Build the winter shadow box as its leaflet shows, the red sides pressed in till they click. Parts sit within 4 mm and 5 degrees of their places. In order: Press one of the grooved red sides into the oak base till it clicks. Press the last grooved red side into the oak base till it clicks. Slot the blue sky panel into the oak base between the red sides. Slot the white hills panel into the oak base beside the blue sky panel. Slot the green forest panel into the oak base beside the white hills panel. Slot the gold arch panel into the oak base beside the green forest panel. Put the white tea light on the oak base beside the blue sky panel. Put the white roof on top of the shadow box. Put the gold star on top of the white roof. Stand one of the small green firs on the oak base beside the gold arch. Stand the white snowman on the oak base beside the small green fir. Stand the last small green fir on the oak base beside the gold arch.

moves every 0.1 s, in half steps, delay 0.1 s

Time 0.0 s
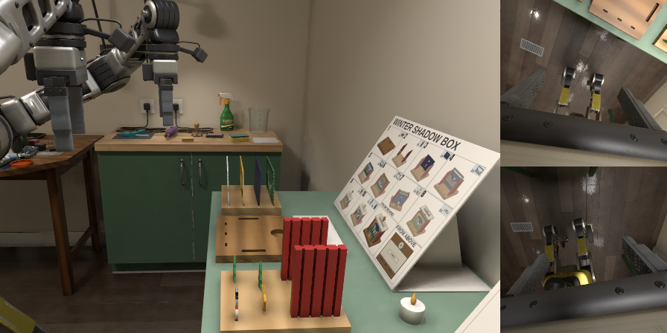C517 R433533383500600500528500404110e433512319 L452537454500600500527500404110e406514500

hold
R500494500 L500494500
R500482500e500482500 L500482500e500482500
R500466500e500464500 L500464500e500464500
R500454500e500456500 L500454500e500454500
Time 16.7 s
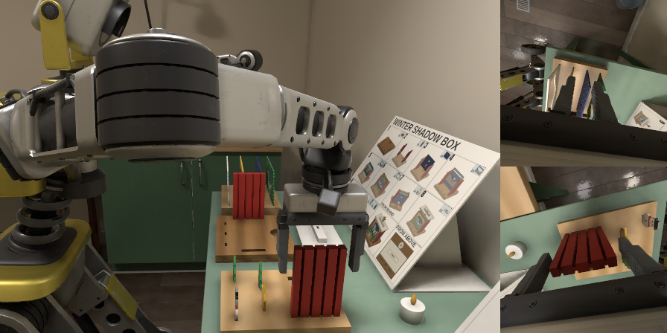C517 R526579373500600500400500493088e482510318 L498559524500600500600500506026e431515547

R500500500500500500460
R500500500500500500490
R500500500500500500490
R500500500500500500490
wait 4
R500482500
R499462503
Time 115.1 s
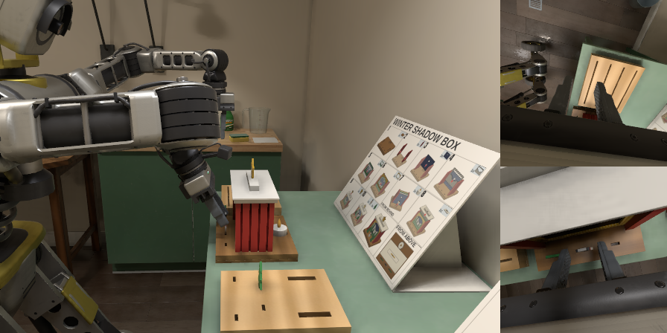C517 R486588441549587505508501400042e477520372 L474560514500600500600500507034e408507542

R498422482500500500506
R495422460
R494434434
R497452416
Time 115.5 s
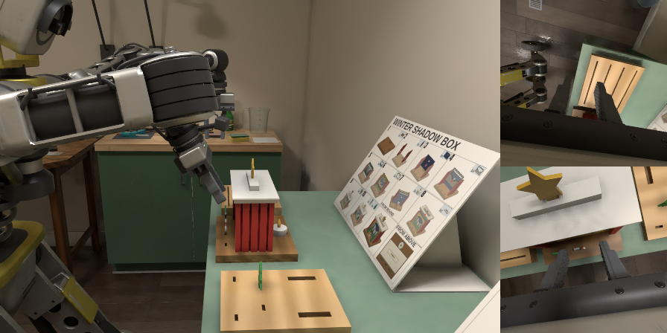C517 R485571433549587505508501400048e476510361 L474560514500600500600500507034e408507542

R504470406
R519478403497500499500
R533480406
R548482413
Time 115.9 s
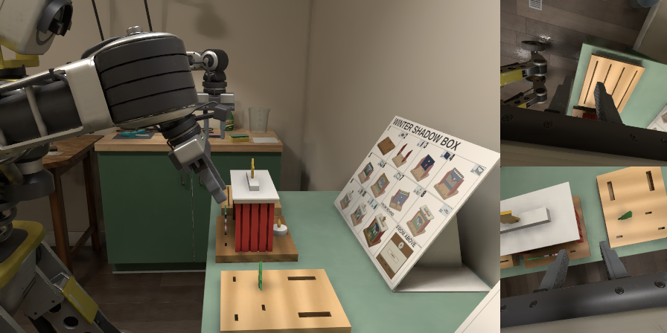C517 R489565412549587505508501400048e471508339 L474560514500600500600500507034e407507542

R559488420
R564508426e466514431
R559532434
R545560453
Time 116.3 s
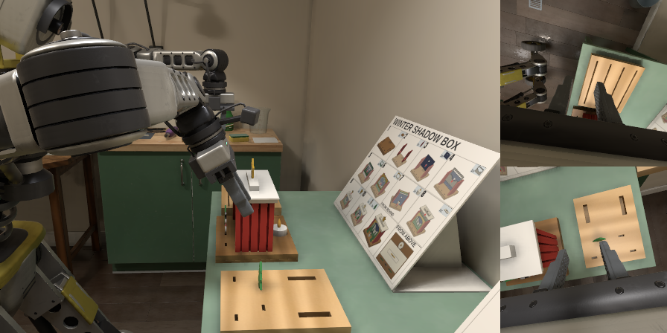C517 R502567396549587504508500400048e464512323 L474560514500600500600500507034e407507542

R528582469
R513574487
R502554496
R500528500
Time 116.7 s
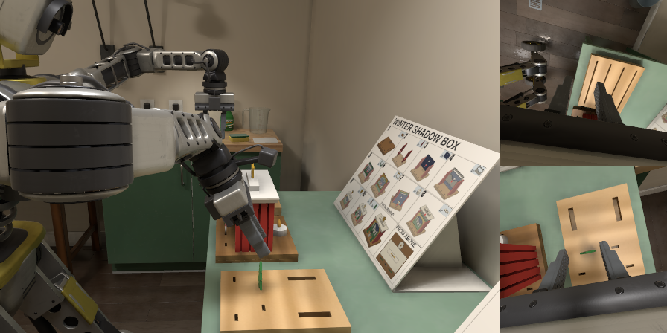C517 R506582392549587504508500400048e464520320 L474560514500600500600500507034e407507542

hold
hold
hold
R500514500
R500530500
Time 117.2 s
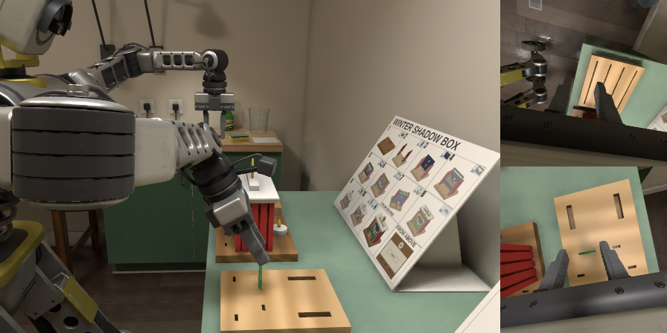C517 R506584392549587504508500400048e465521320 L474560514500600500600500507034e408507542

R500540500
R500544500
R500542500
R500532500
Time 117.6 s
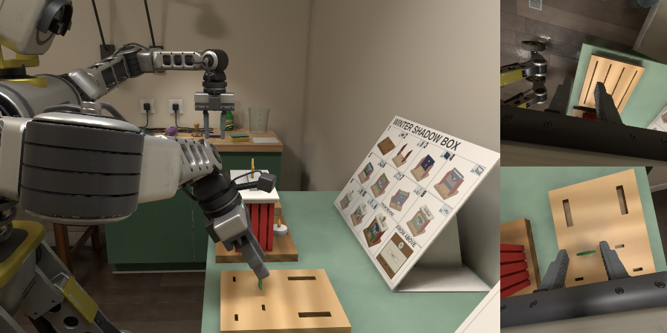C517 R506593392549587504508500400048e466526322 L474560514500600500600500507034e408507542

R498518501
hold
R500500500
R500500500500500500460
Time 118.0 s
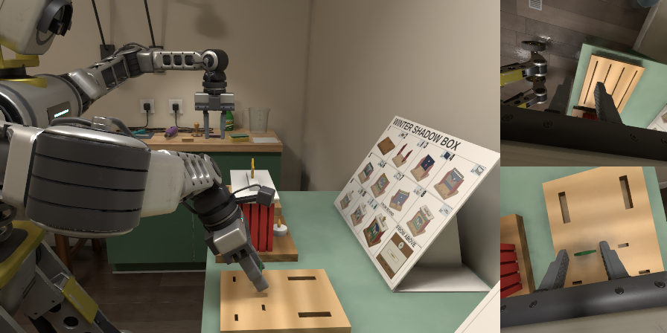C517 R506596392549587504508500400048e466527322 L474560514500600500600500507034e408507542

R500500500500500500460
R500500500500500500470
hold
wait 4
R500480500
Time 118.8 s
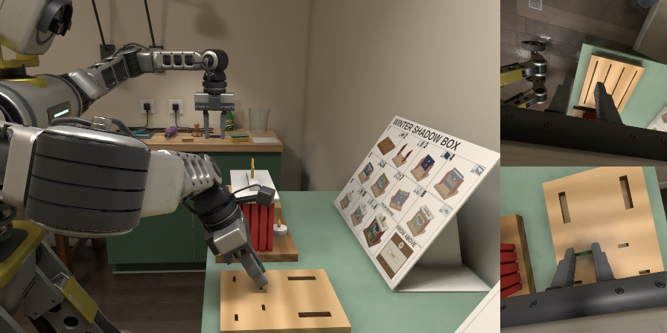C517 R506596392549587504508500400025e466527322 L474560514500600500600500507034e408507542

R497458502e498470501
R478446517e503466508
R455446537
R437466557
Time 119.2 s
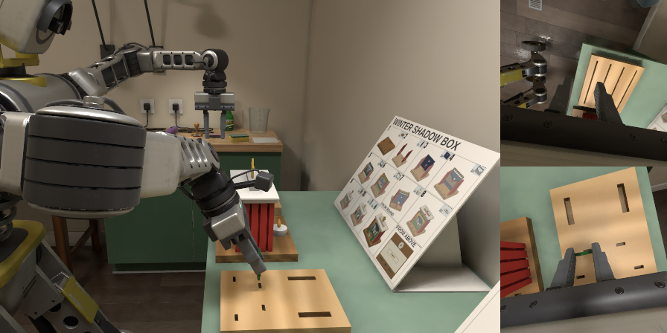C517 R502587394549587504508500400025e467521324 L474560514500600500600500507034e408507542

R428488569
R437500583
R454506593
R482510599
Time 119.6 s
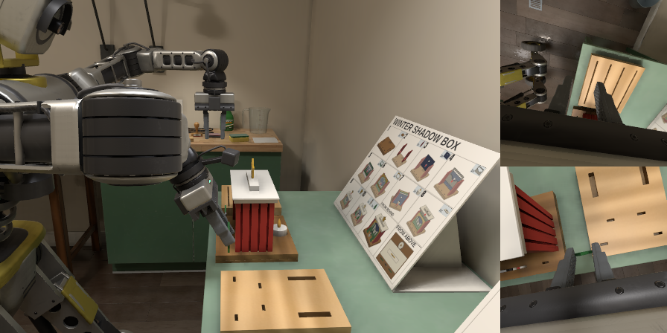C517 R488584411550587504508500400025e475521343 L474560514500600500600500507034e408507542

R504514596500500500500
R509526568500500500500
R507536536
R505526511
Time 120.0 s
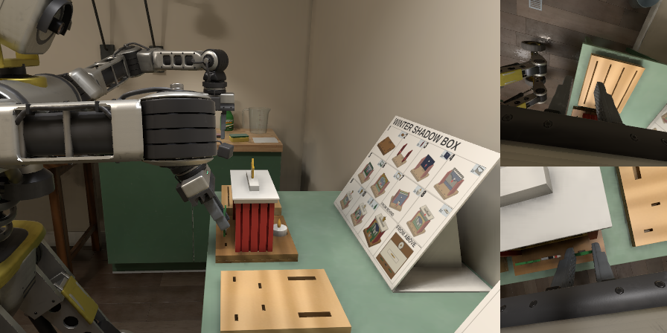C517 R488589428549587503507499400025e478525359 L474560514500600500600500507034e408507542

R501510502
R502502499
hold
hold
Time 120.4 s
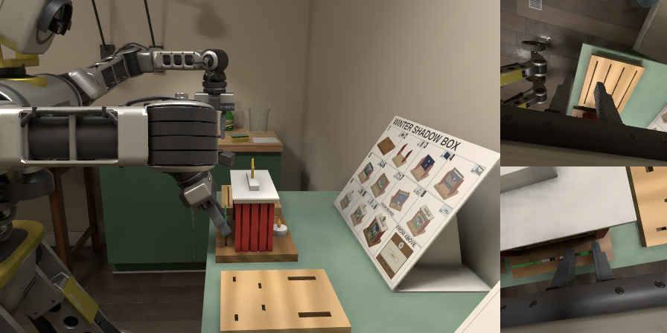C517 R488591429549587504508500400025e478525359 L474560514500600500600500507034e408507542

hold
R500506500
R497512499
R497514499
R500510500
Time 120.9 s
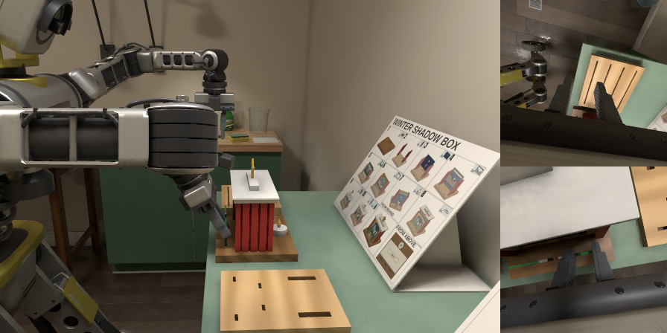C517 R488593429549587503508500400025e478526359 L474560514500600500600500507034e408507542

R501506502
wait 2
R501504502
R501502502
hold
R503502501
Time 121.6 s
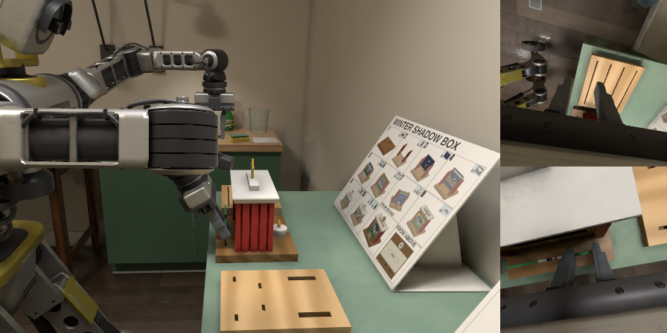C517 R488593429549587503507500400025e478526359 L474560514500600500600500507034e408507542

R503504501
R500506500
hold
hold
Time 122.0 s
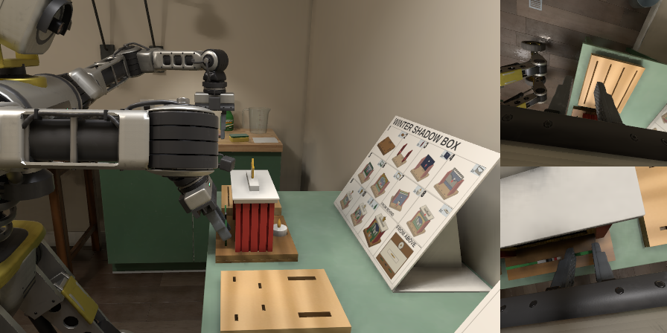C517 R488594429549587503507500400025e478527359 L474560514500600500600500507034e408507542

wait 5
R498510501
R498518501
R500514500
hold
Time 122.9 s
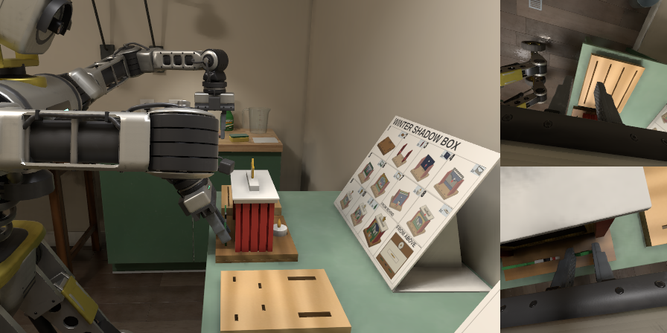C517 R488596429550587503507500400025e478528360 L474560514500600500600500507034e408507542

hold
R500502500500500500517
hold
hold
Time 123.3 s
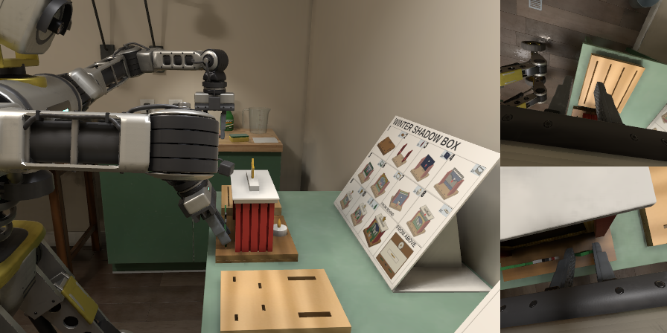C517 R488596429549587503507500400042e478528360 L474560514500600500600500507034e408507542

hold
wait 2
R496482501
R490462499
R484450498
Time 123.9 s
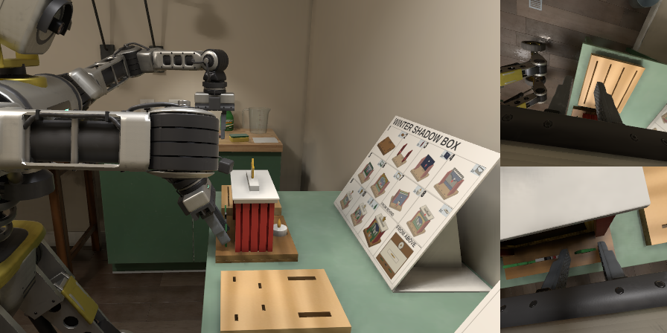C517 R487592429550587504507500400042e478526360 L474560514500600500600500507034e408507542

R476446499
R459436496
R445430496
R450442497
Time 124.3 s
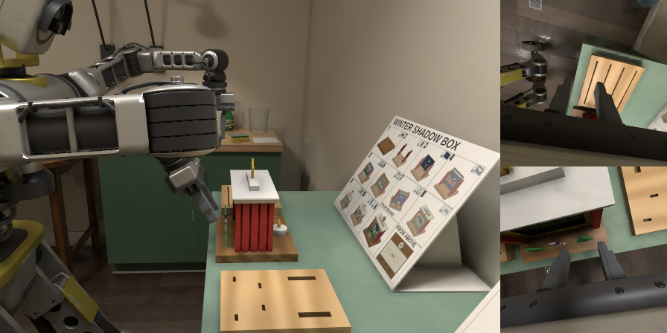C517 R478578428550587504508500400042e478518360 L474560514500600500600500507034e408507542

R466460499
R483480499
R494494499
hold
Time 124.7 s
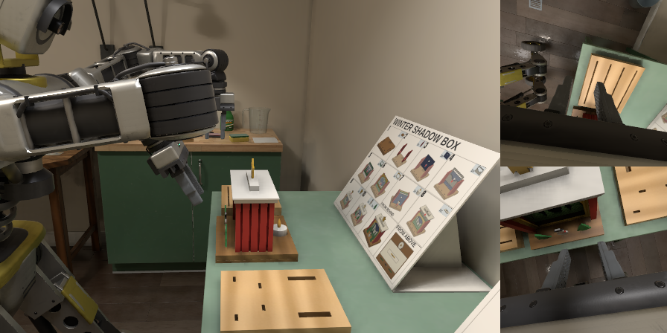C517 R474573428550587504508500400042e477515361 L474560514500600500600500507034e408507542

R500500500
hold
hold
hold
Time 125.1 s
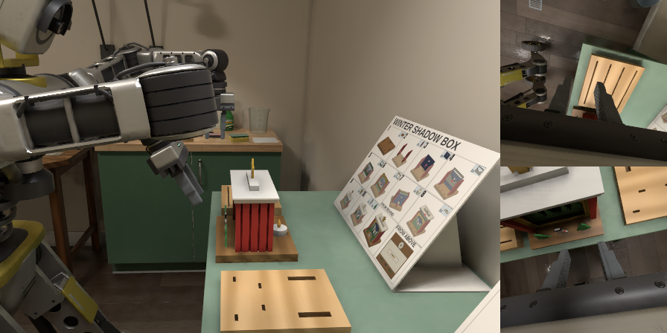C517 R474573428550587503507500400042e477515361 L474560514500600500600500507034e408507542

hold
hold
hold
hold
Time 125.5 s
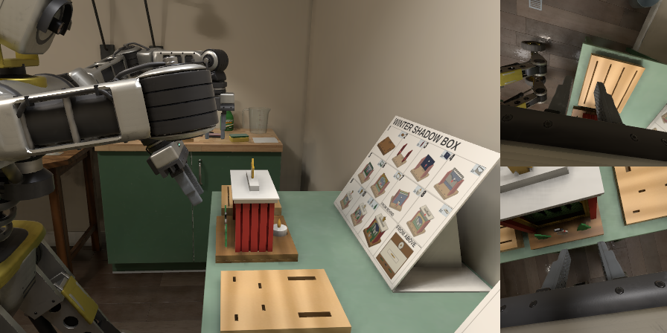C517 R474573428550587503507500400042e477515361 L474560514500600500600500507034e408507542

done
